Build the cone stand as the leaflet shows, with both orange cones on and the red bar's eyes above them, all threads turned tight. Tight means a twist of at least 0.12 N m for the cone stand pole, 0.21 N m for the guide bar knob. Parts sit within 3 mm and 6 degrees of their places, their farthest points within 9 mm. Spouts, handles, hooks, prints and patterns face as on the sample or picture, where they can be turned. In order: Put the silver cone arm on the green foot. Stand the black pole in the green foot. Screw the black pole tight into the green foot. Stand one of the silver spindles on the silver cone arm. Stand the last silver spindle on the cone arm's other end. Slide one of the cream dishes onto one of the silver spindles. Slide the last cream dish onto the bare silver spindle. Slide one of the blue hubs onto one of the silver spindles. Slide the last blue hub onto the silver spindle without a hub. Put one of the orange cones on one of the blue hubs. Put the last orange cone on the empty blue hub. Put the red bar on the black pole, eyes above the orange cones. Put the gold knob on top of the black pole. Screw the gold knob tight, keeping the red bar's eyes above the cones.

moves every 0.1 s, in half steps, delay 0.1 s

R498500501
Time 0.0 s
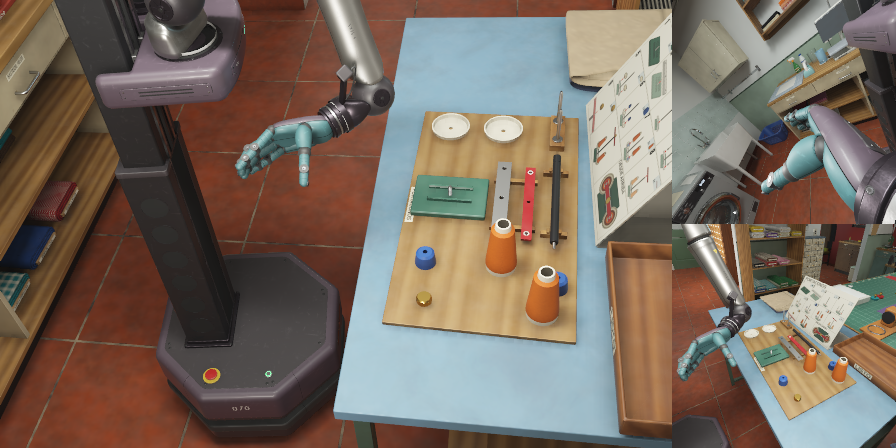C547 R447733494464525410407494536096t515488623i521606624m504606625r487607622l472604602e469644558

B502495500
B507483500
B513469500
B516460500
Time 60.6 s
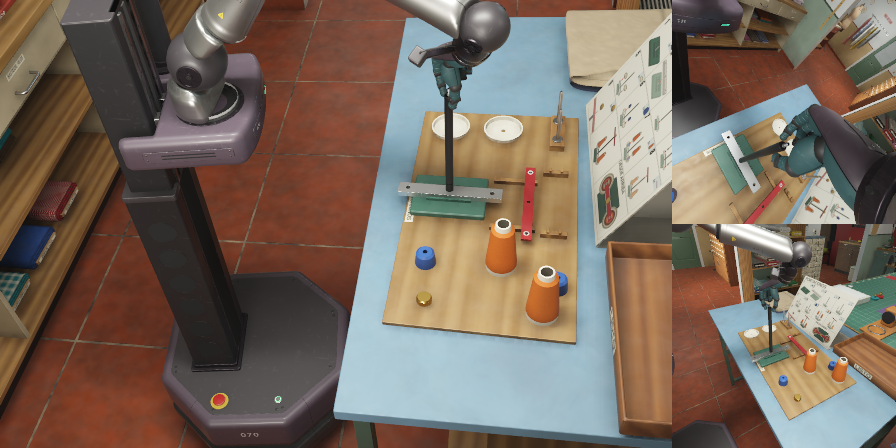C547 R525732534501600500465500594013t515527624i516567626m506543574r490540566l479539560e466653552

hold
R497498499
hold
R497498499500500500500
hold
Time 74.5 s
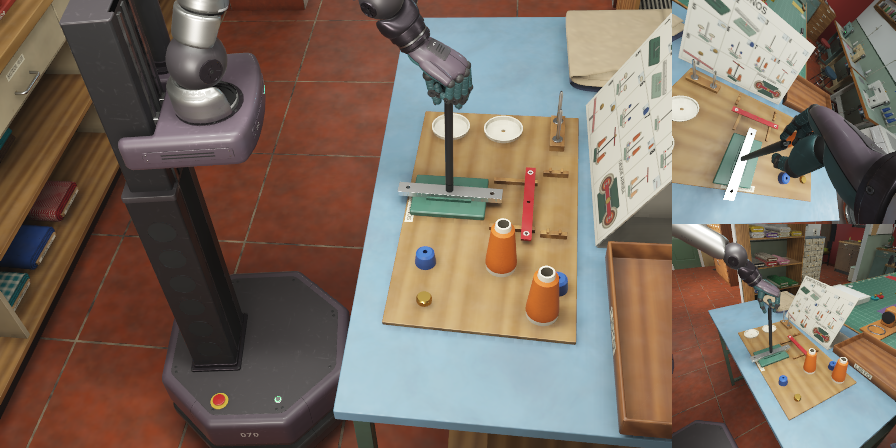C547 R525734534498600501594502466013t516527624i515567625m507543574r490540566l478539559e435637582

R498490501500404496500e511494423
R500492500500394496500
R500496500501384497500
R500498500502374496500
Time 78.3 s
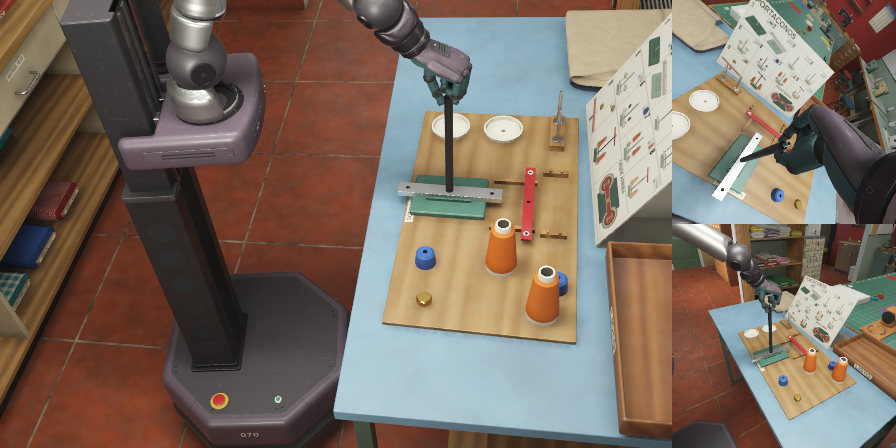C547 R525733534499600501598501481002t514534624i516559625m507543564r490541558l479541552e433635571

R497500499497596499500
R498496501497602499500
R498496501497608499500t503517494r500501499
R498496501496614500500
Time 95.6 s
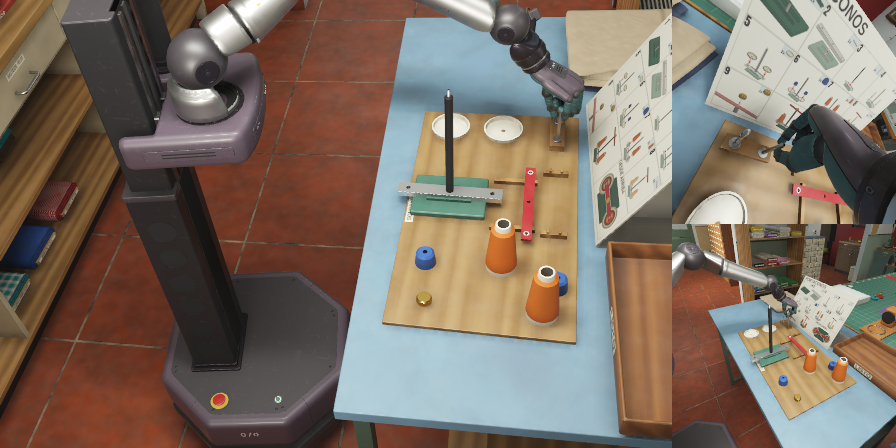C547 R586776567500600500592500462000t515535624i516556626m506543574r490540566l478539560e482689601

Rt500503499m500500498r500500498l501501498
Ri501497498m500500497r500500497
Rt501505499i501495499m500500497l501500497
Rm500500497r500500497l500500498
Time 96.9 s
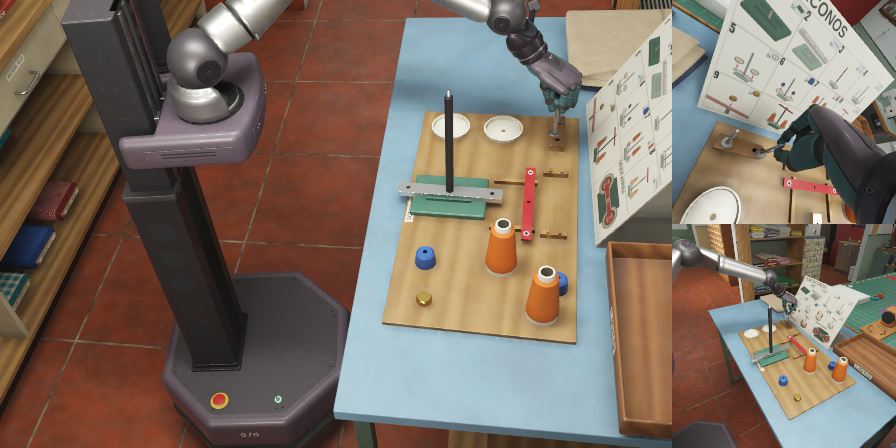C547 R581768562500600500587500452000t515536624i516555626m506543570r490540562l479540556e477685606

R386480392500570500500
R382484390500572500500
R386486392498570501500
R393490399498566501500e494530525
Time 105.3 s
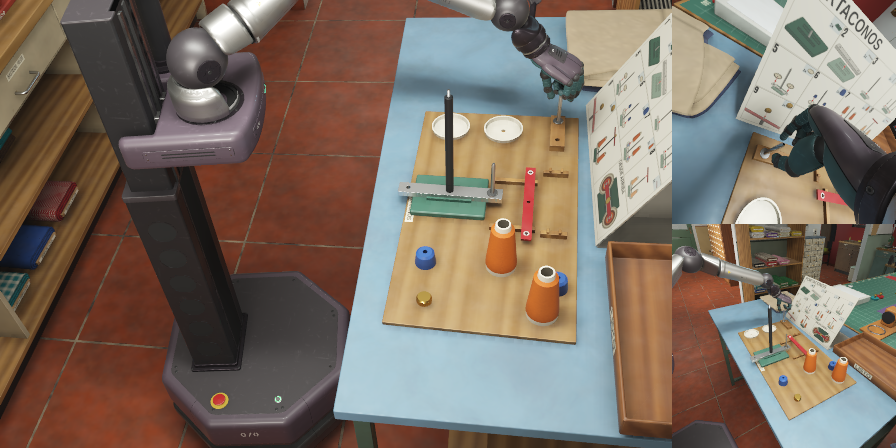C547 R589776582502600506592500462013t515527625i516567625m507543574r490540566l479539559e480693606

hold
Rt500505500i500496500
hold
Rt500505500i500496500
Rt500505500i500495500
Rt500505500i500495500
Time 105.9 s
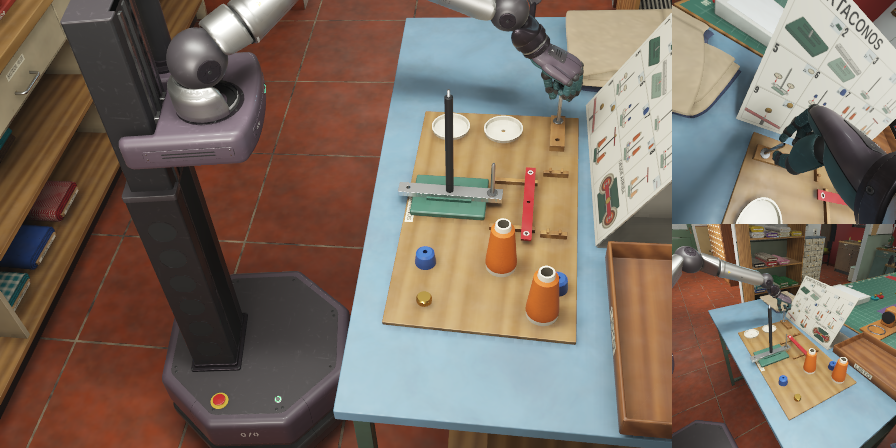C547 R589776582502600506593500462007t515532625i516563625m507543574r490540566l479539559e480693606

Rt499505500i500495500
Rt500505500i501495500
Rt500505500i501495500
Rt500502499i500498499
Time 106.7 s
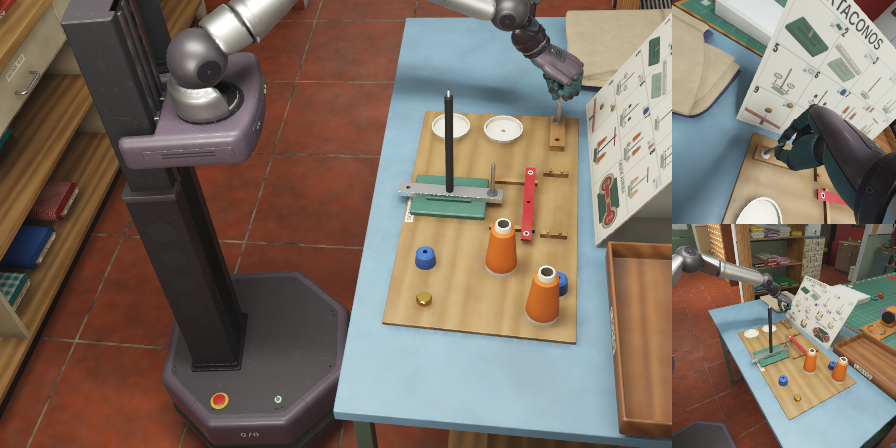C547 R589776582502600506592500462000t515537624i516557625m507543573r490540564l479540558e480693606

hold
hold
hold
R496478498
R490458495502502499500
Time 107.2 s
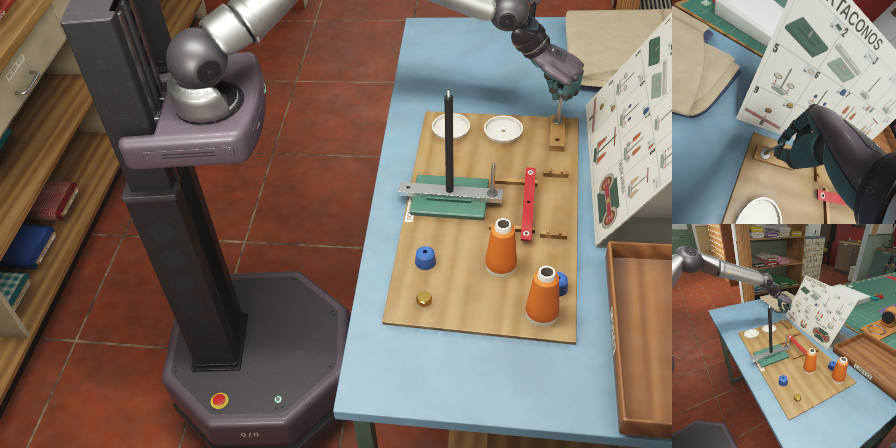C547 R589776582502600506592500462000t515538625i516557626m507543570r490541562l479540556e480693606

R462446484501510497500
R427448473499520498500
R390464460500530500500e432446554
R366478451500536500500
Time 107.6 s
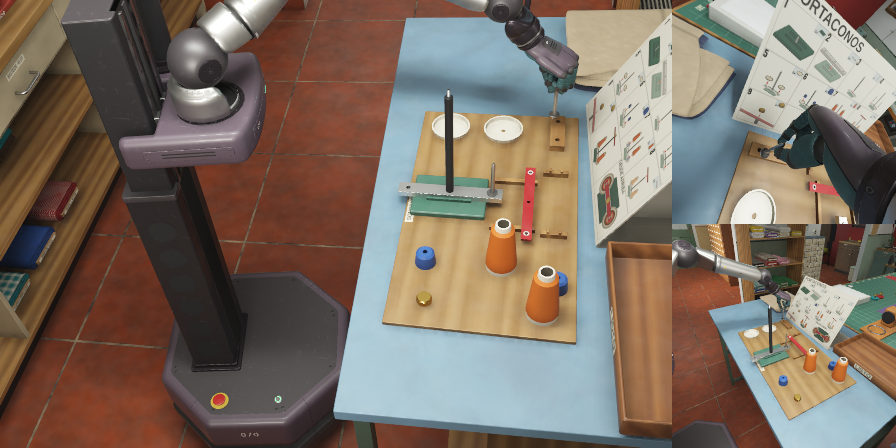C547 R584769580504600507591500458000t515538625i516557626m507543570r490541562l479540556e476686609

R352490443500540500500
R347492442500542500500
R344494442501544502500
R345494441501544502500e422482553
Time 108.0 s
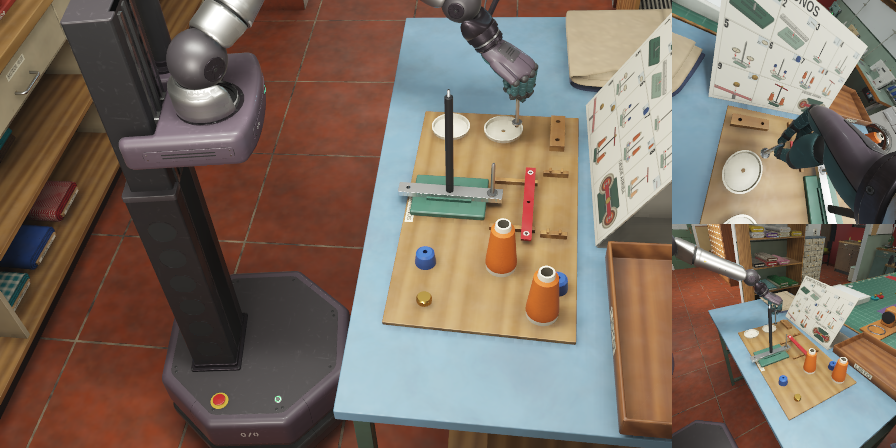C547 R561766572505600506579499439000t515538625i516557626m507543570r490541562l479540556e463677618

R346494438499542503500
R349494431498542501500
R356492420498544501500
R364492410500544500500
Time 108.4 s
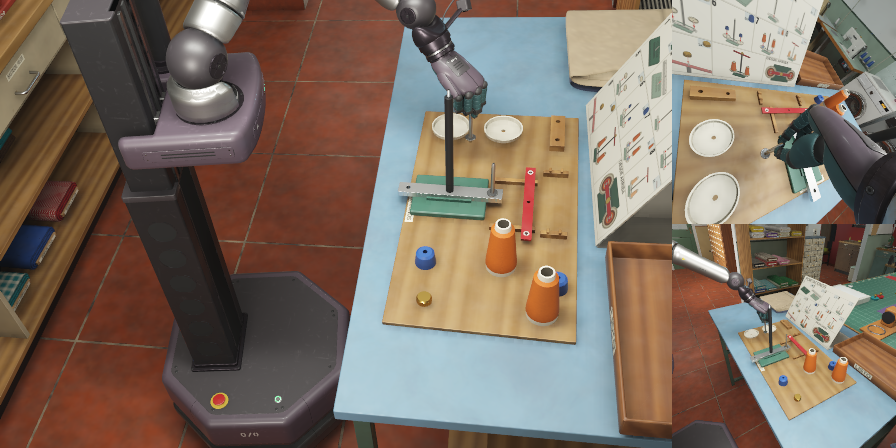C547 R536766562506600505562500422000t515538625i516557626m507543570r490541562l479540556e450673625

R374490406501542502500
R385492409501538502500e487492501
R401500420500532500500
R421512434498526501500
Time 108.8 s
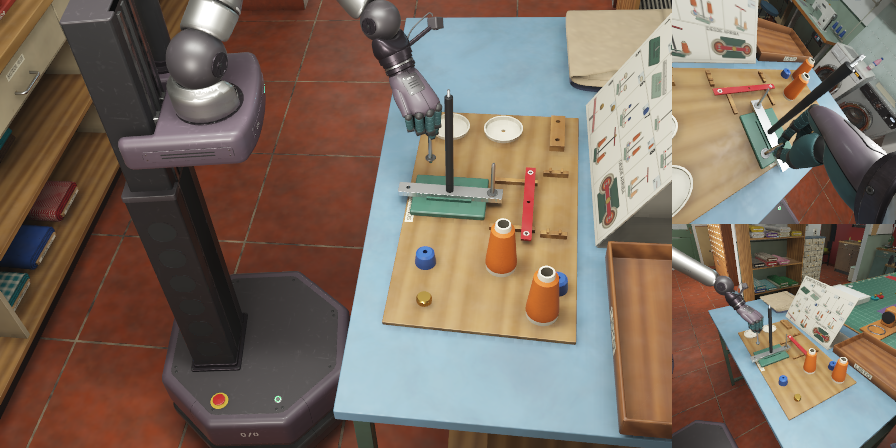C547 R515764547507600504542500409000t515538625i516557626m507543570r490541562l479540556e444671626

R449526456498518501500
R472534477
R489528490
hold
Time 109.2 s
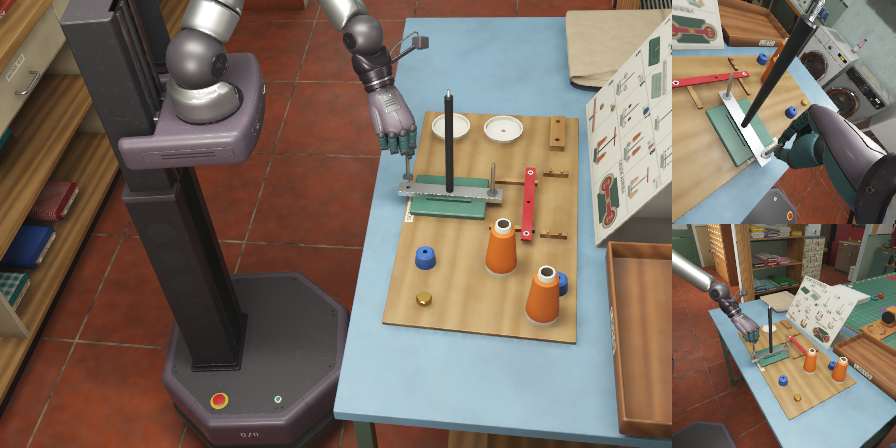C547 R505769539507600502530500405000t515538625i516557626m507543570r490541562l479540556e447671625

hold
hold
hold
hold
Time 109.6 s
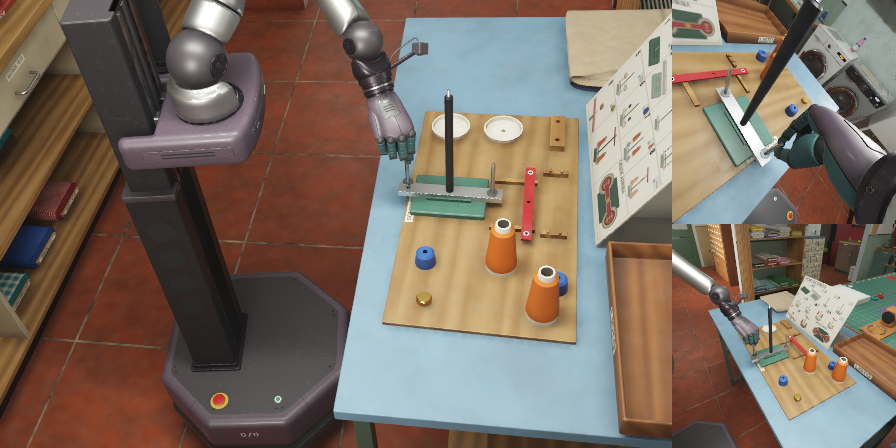C547 R504770539507600502530500405000t515538625i516557626m507543570r490541562l479540556e448671625

hold
R497500499
hold
Rt502506498r500500499l500500499
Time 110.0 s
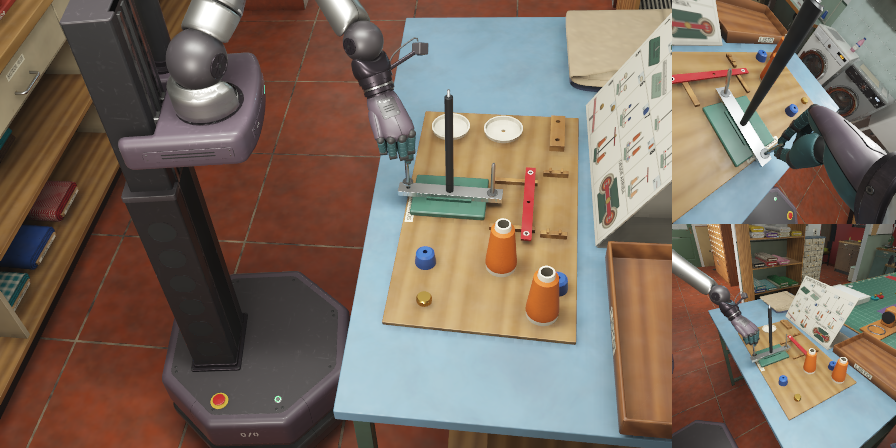C547 R504770539507600502530500405000t515538625i516557626m507543570r490541562l479540556e448672625

R499500498
hold
hold
R499498498497500499500
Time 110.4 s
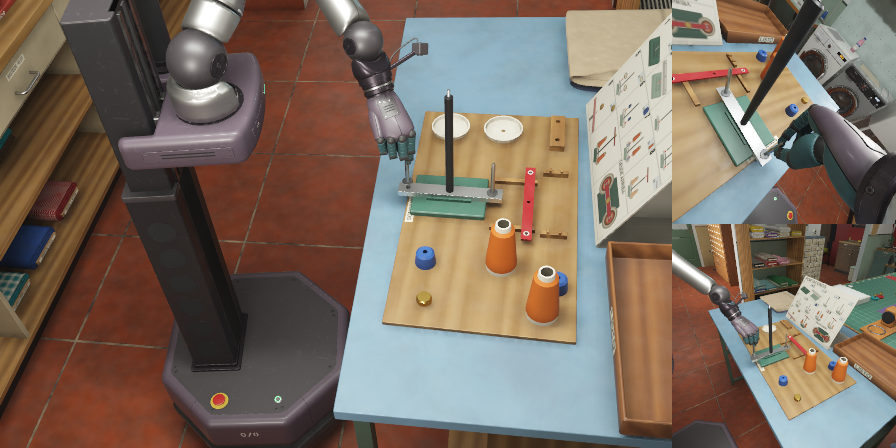C547 R504770539507600502530500405000t516538625i516557626m507543570r490541562l479540556e448672625

R499498498496500500500
hold
hold
hold
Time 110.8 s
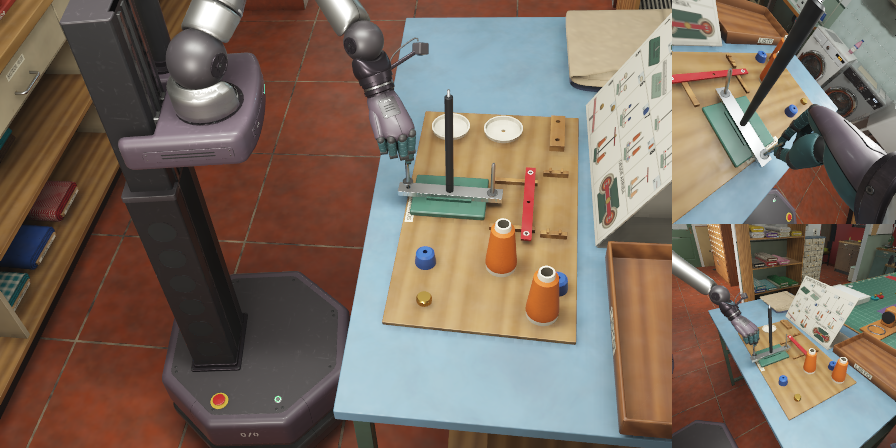C547 R505770539507600500530498405000t516538625i516557626m507543570r490541561l479540556e448673627

hold
R498500497
R498502497499498498500
R498504497
R496506498
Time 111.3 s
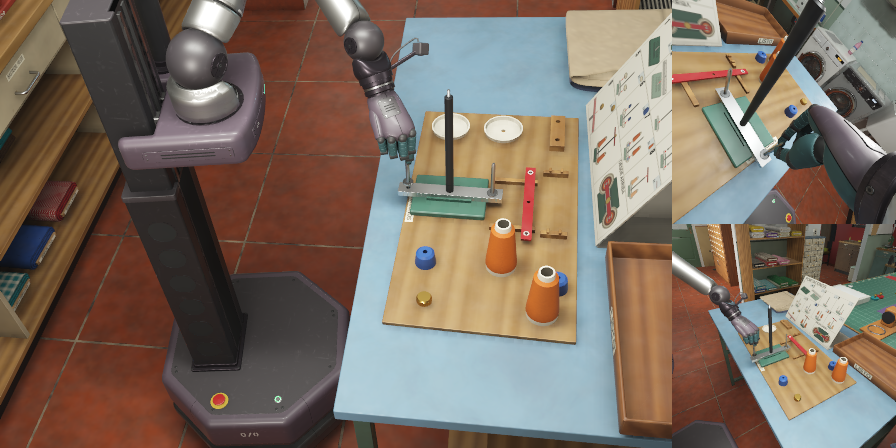C547 R505770539507600500530498405000t516538625i516557626m507543570r490541561l479540556e448673627

R496508498500500500500
R498508497
R498506497
hold
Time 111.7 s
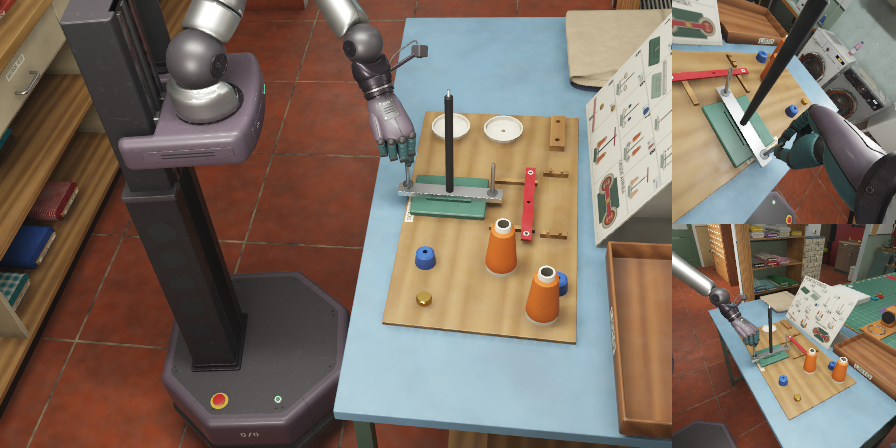C547 R505771539507600500531497405000t516538625i516557626m507543570r490541561l479540556e448673626

hold
hold
hold
R497502499
R497504499
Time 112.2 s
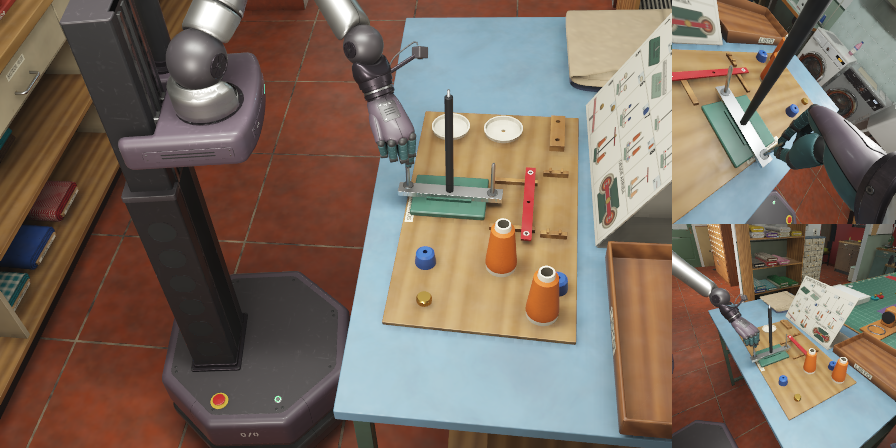C547 R505772539507600500531497405000t516538625i516557626m507543570r490541561l479540556e449673626

R499506498
R498506497
R498504497
hold
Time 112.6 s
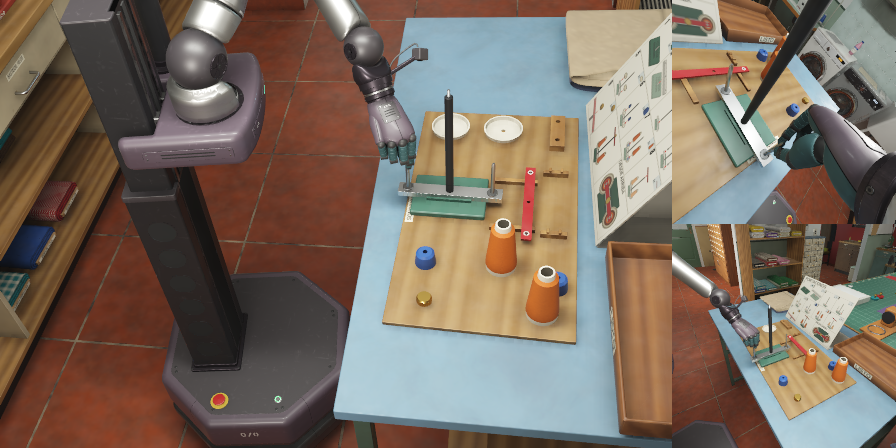C547 R505773539507600500531497405000t516538625i516557626m507543570r490541561l479540556e449674626

Rt500505499
hold
hold
R499500498
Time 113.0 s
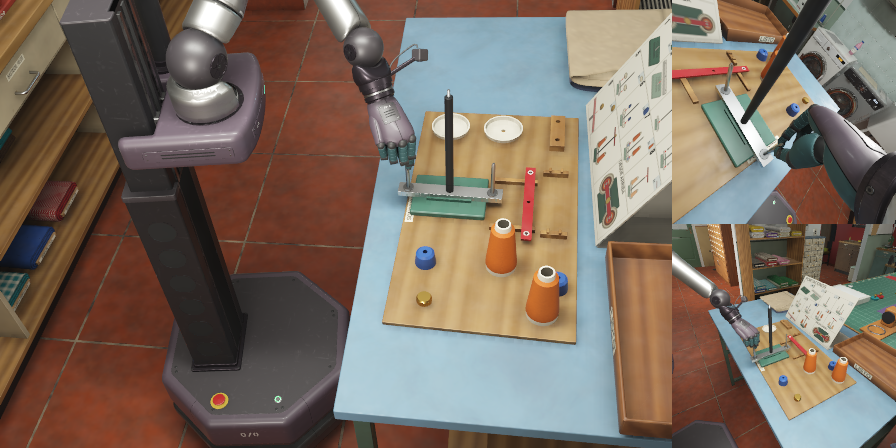C547 R504773539507600500531497405000t515538625i516557626m507543570r490541561l479540556e450674626

hold
Rt500503499i500496499
Rt500501500i500499500
Rt500498500i500502500
Rt500496500i500504500
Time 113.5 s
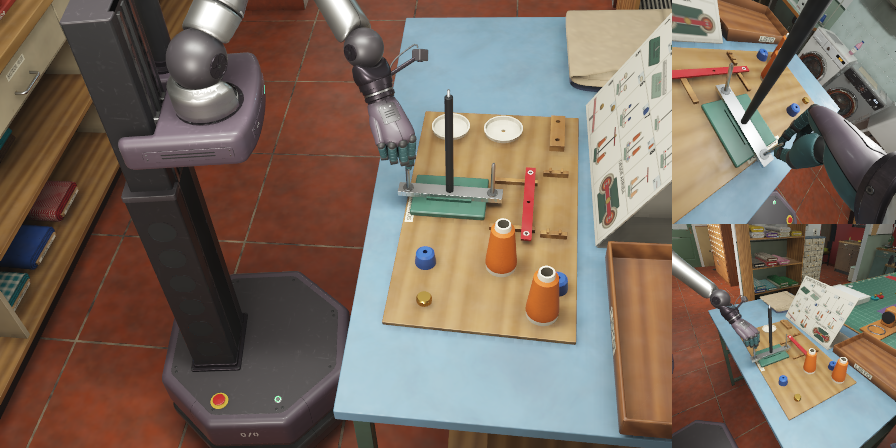C547 R505773539507600500531497405000t515537625i516557626m507543570r490541561l479540556e450674626

Rt500492499i499507499m500500501
Rt500490499i499508499m500500502r500500502l500500502
Rt500493500i499505500
Rt500497500m500500502
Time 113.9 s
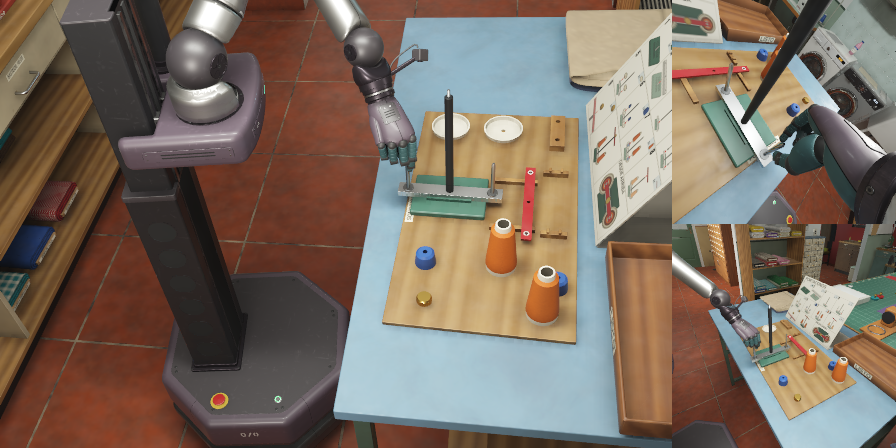C547 R505773539507600500531497405010t515529624i515565625m507543571r491541562l479539556e450674626

Rm500500502r499500502l500500502
Rt500501500m499500502
R497492499r500500502
R497474499l501500501
R493454500m500500501r500499501
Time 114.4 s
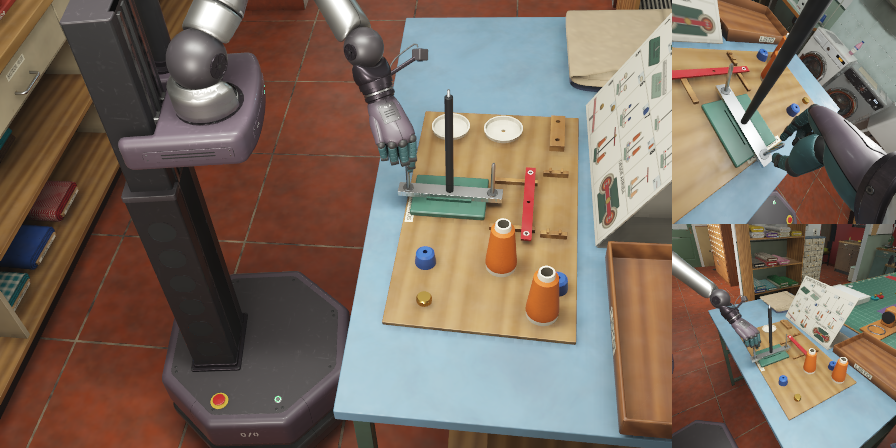C547 R505772539507600500531497405012t515528625i515566626m506543573r490541565l478539559e449673626

R484434501
R478430502
R479450501
hold
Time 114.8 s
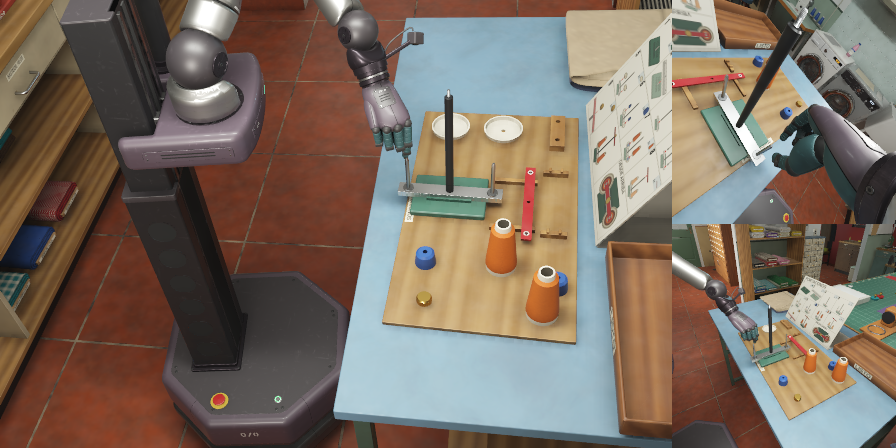C547 R502763539507600500531497405012t515528625i515566626m506543574r490540566l479539559e443671628

R494492499
hold
hold
R512508523505494492500t500499500i500501500
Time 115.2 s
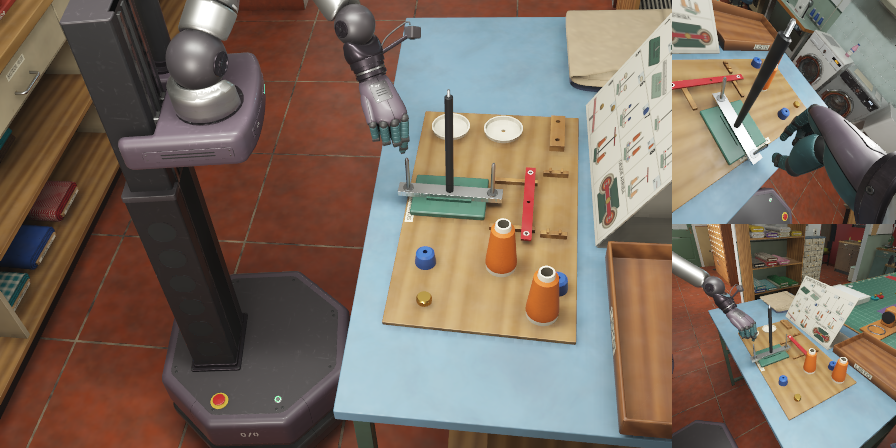C547 R502761539507600500531498405012t515528625i515566626m506543574r490540566l479539559e440670628

R529520550509488485500t500487500i500513500
R546532582515482474500t500475500i500525500
R557540599519478470500t500466499i500534499
R557542603519478467500t500473498i500525498
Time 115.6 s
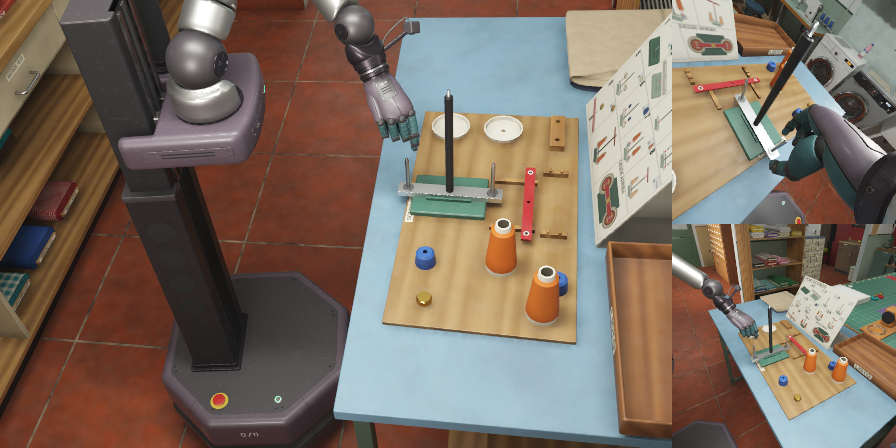C547 R507765549516599506537499407037t515512625i515584626m506543574r490540566l479539559e438666626

R554540598519478470500t500484498i500513498
R554538598518480468500t500494499e557426368
R562536607518478465500e574460384
R564540615520476464500e582496416
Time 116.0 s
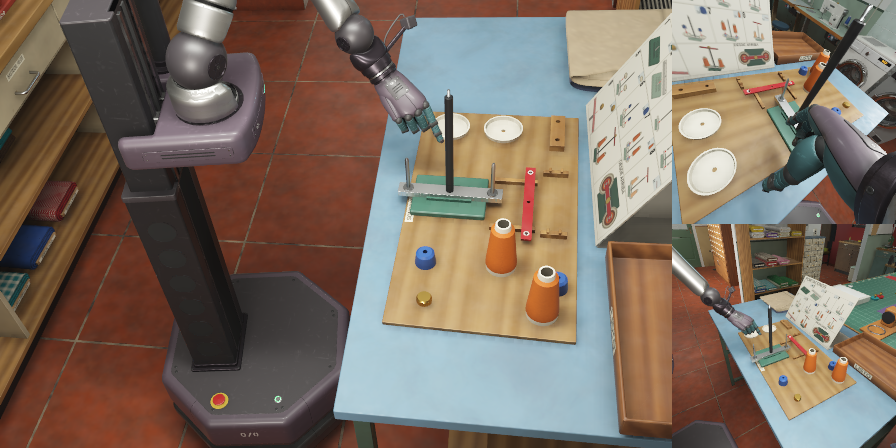C547 R517772566531593518548501412068t515490623i515601625m506543574r490540566l479539559e443653609

R562544612521476466500e585524447
R550550592519480474500e581544475
R532558560513486483500
R516558530
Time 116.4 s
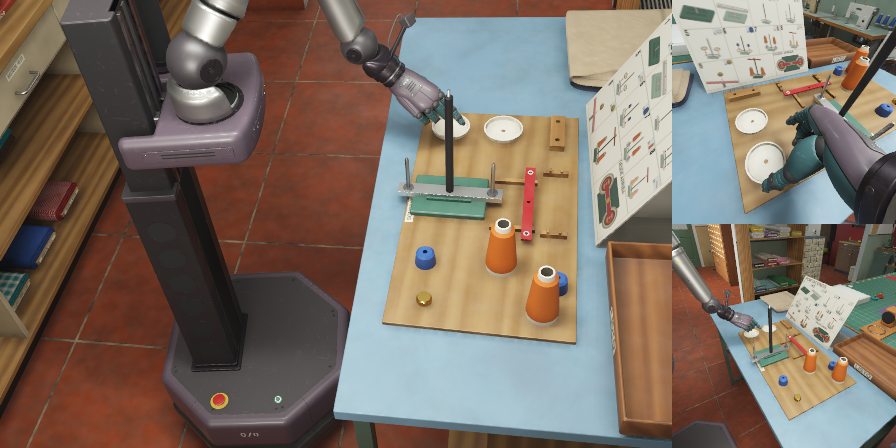C547 R528780584544584532559500419068t515490623i515602625m506543574r490540566l479539559e456655599

R505542511
hold
R499506498502500499500
R498500497
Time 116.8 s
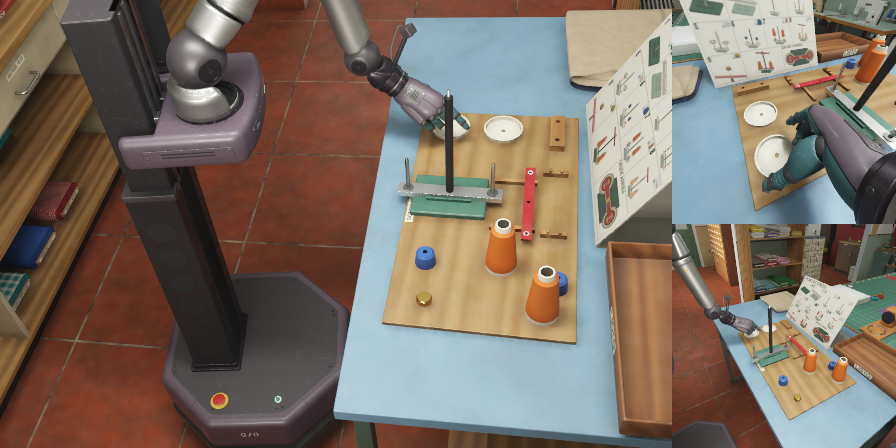C547 R530786587545582534561500421068t515490623i515602625m506543574r490540566l479539559e464662600

hold
R498500497
R500516500
R504536502500498500500
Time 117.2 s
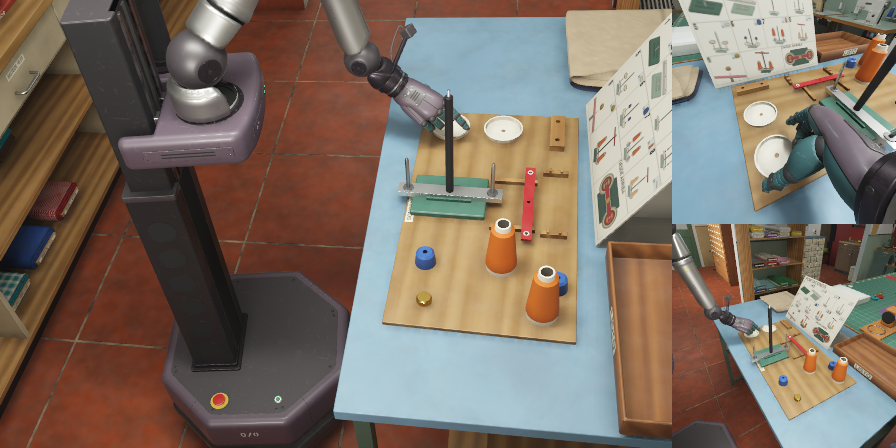C547 R530787587546582535561500420068t515490623i515602625m506543574r490540566l479539559e465662600

R505546504
R505544504
R502530503
R500516500
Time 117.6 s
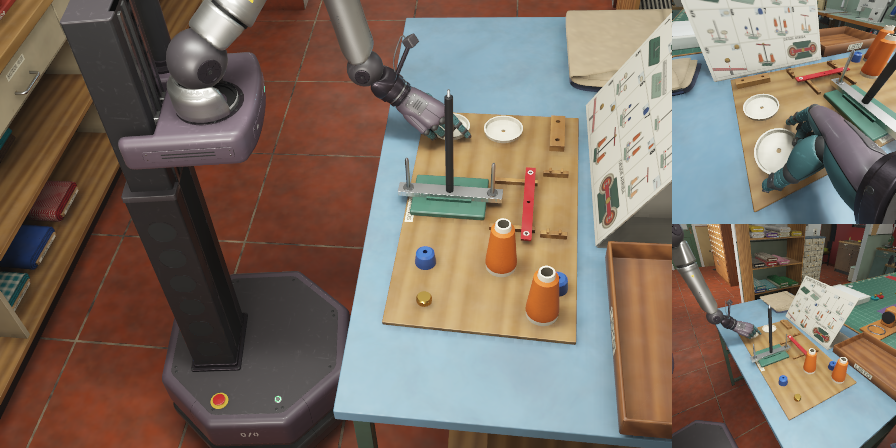C547 R531793587545582535561500421068t515490623i515602625m506543574r490540566l479539559e469667601

hold
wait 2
Rt500505501i500497501
Rt500508501i500495501
Ri500496500
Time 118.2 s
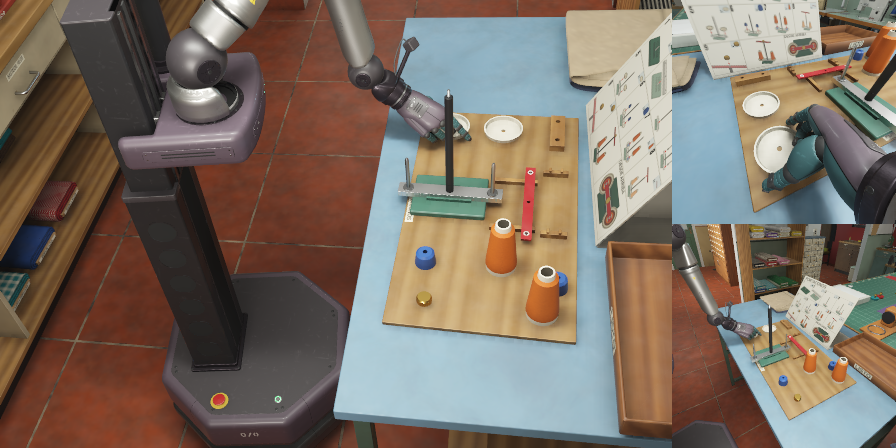C547 R531795588545582535561500421067t515491624i515601625m506543574r490540566l479539559e470670601

Rt500505500i500498500
Rt500504500i500497500
Rt500504500i500496500
Rt500505500
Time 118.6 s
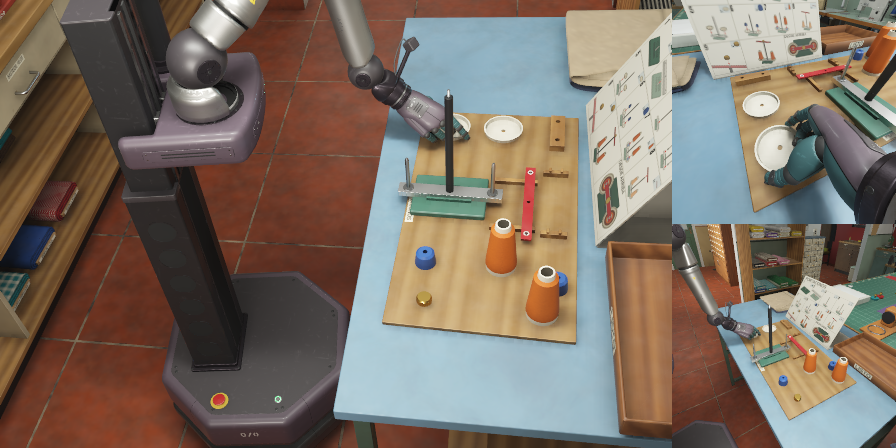C547 R531795588545582535561500421056t515499624i515596626m506543574r490540566l479539559e470670601

Rt500504500i500499500
Rt500508501i500494501m500500498r500500498l500500498
Rt500512501i500489502m500500497r500500497
Rt500511501m500500497l501500497
Rt501512500i501487501m500500497r500500497
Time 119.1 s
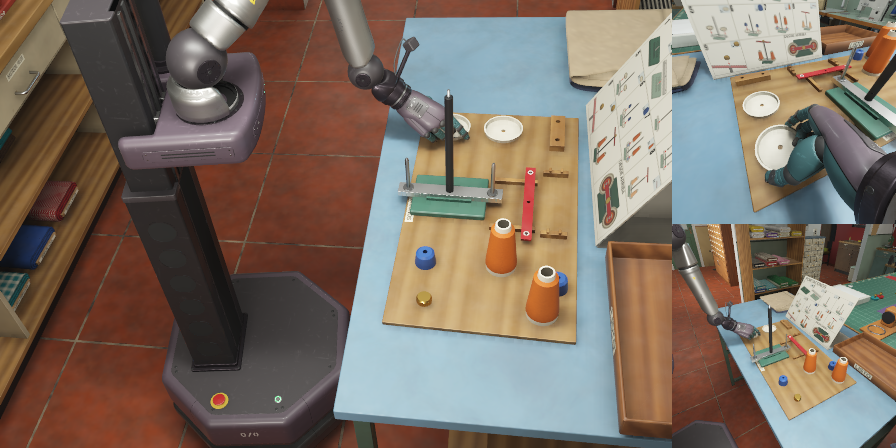C547 R531795588545582535561500421053t515501625i515595626m506543573r490540564l479539558e470669601

Rm500500497r500500497l501501498
Ri501488501m500500497l500500498
Rt500513501m500500497r500500497l500500498
hold
Rm500500497r500501497l500501498
R499490498
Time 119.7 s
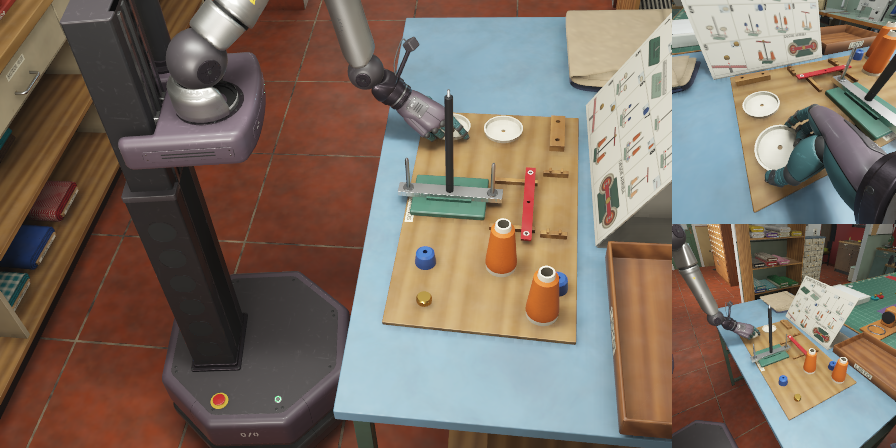C547 R531795588545582535561500421053t515501625i515594626m506543567r490540559l479540554e470669601

R500472496m500500497r500501498l500501498
R506452487500498500500
R520432471500494500500
R535416450502490499500m500501499r500501499l500501499
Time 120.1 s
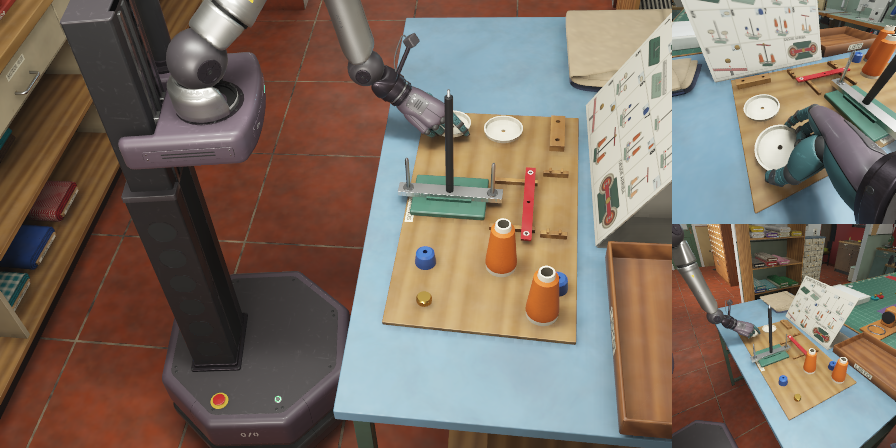C547 R531791587545582535562500421053t515501625i515594626m506543564r490541557l478541552e468666600

R549406432502484499500
R559398416500482500500
R565394411500480500500m500501499r499501499
R565392408500480500500
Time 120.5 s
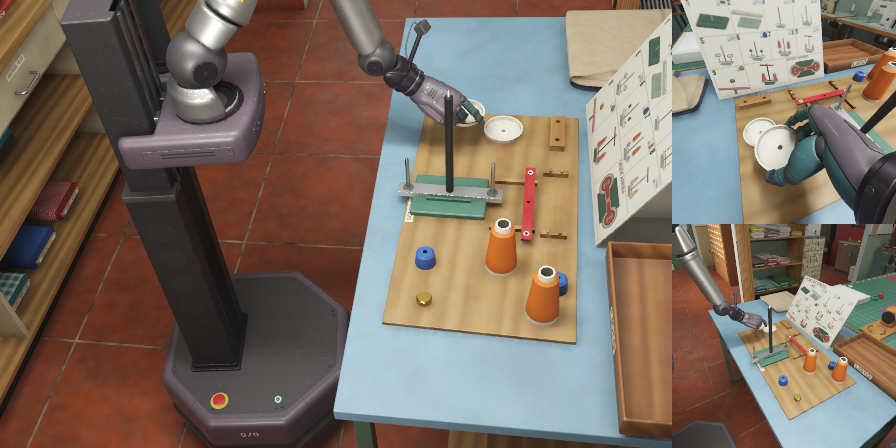C547 R539777578542582539567500426054t515501625i515594626m506544563r490542556l478542551e465655585

R565392408500478500500
R564394409500480500500
R561400413500480500500
R555408419499482498500
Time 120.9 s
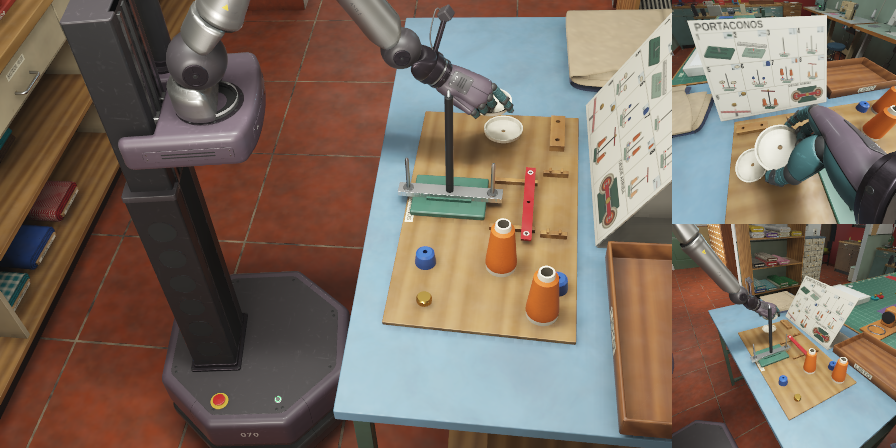C547 R551758562536582544577501436054t515501625i515594626m506545562r490542556l478542551e457645556

R544424423499482498500
R531444429499480498500
R522458432502476499500
R512472432502472499500
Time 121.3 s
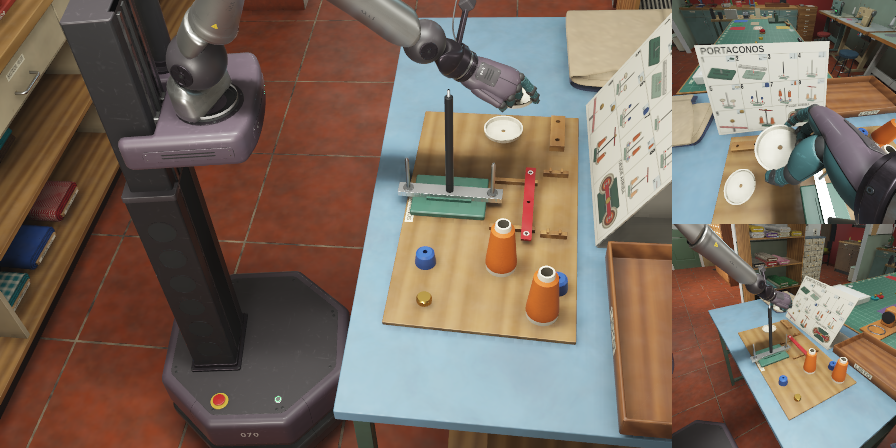C547 R558747551532582547583501444054t515501625i515594626m506545562r490542556l478542551e452647538

R487506426502460499500e448612299
R460542421501450497500e438650294
R445566423502442496500e431676310
R441570428504442495500e432684345
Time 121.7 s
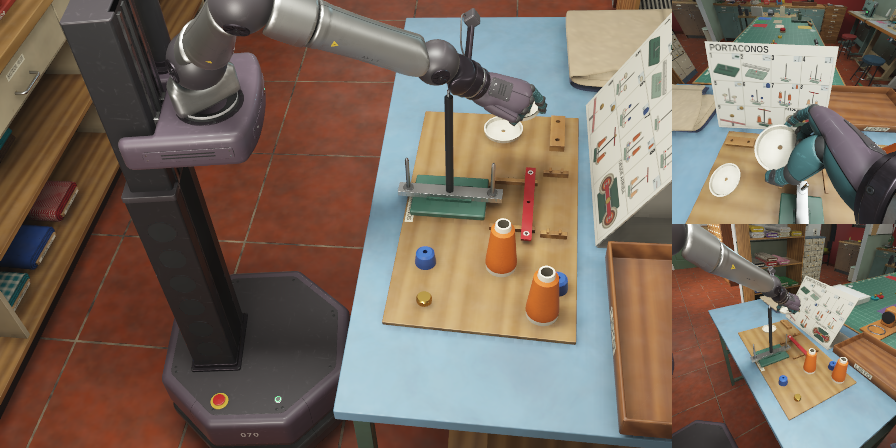C547 R557748540520583552593502462054t515501625i515594626m506545562r490542556l478542551e445662506

R448570443502452496500e447662392
R458568458502462496500
R474562476501476497500
R485552491
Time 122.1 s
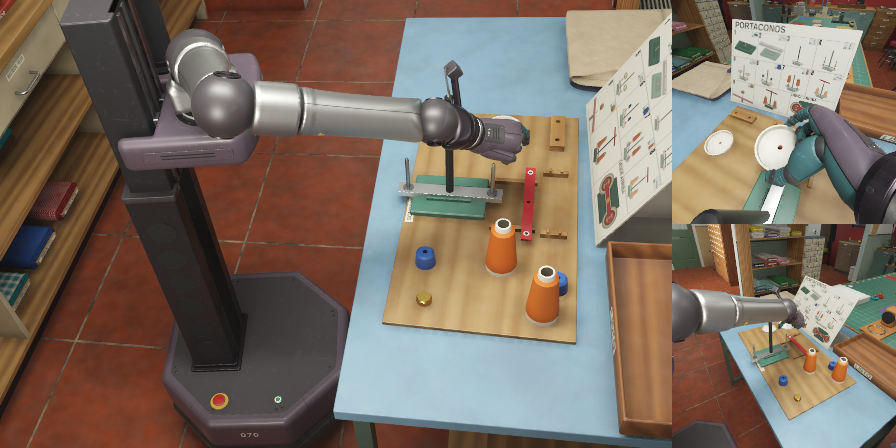C547 R548760529505582557600500490054t515501625i515594626m506545562r490542556l478542551e435690484

R494534499
hold
hold
hold
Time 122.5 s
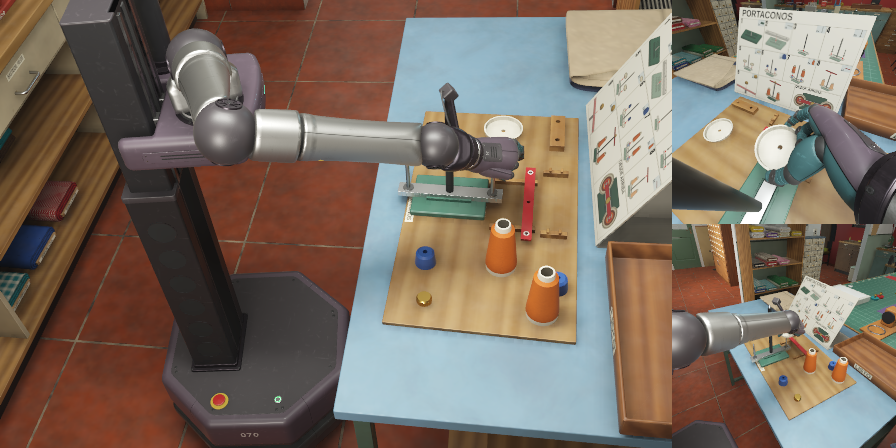C547 R546767528503581558600500496054t515501625i515594626m506545562r490542556l478542551e435698482

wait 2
Rt502513500i500488501r500501500
R498498504
hold
R499498506
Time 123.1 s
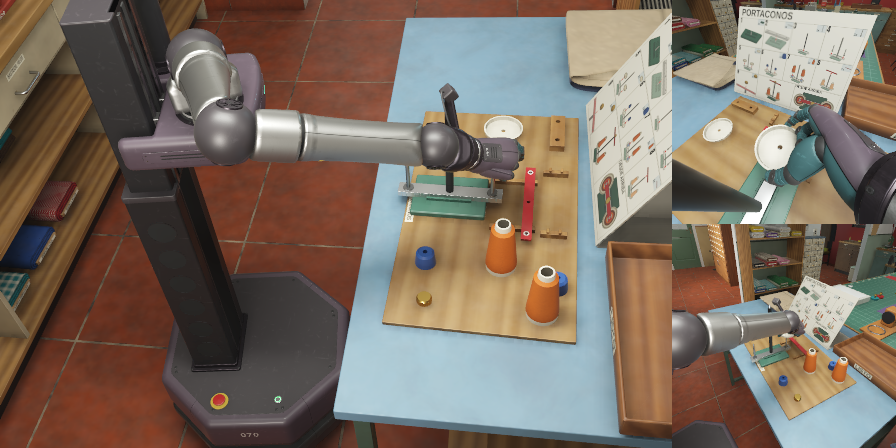C547 R546767528503582558600500496054t516501624i515594626m506545562r490543556l478542551e435697482

R498498504
Rt499512501
hold
hold
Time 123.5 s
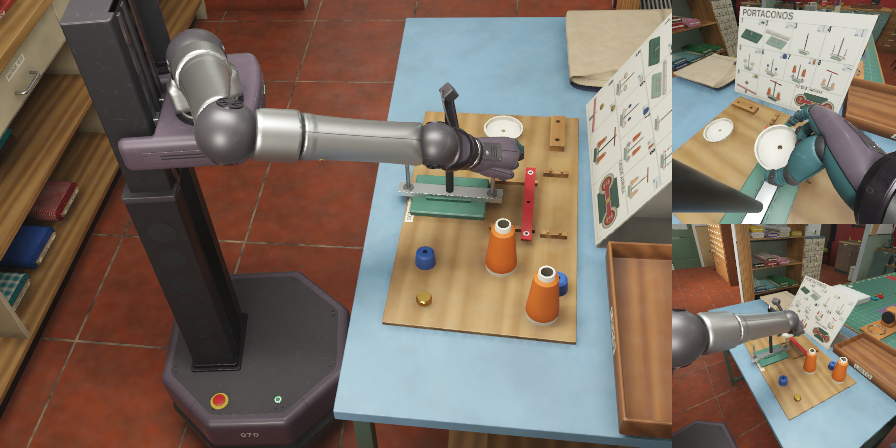C547 R546767528503582558600500496054t516501624i515594626m506545562r490543556l478542551e435697482

R498498501498500501500
R497498502497500499500
R497500502
R497504502497500499500
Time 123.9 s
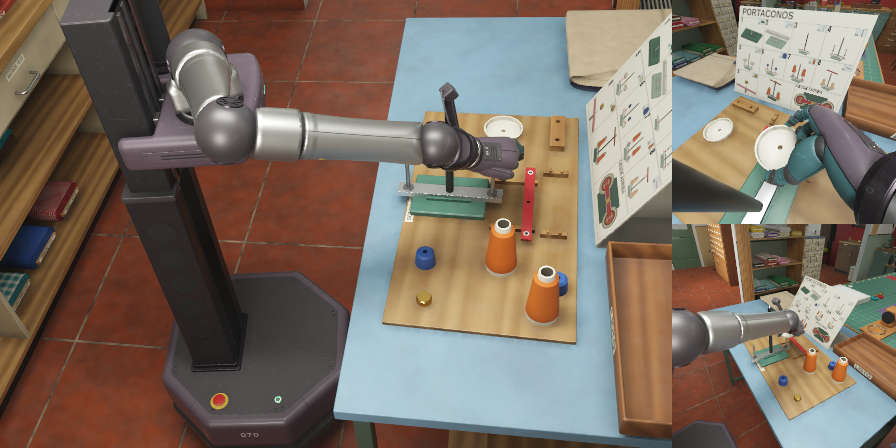C547 R546767528503582557600500496054t515501625i515594626m506545562r490543556l478542551e435697482

R498508501
R498508501
R498510501
R498510501
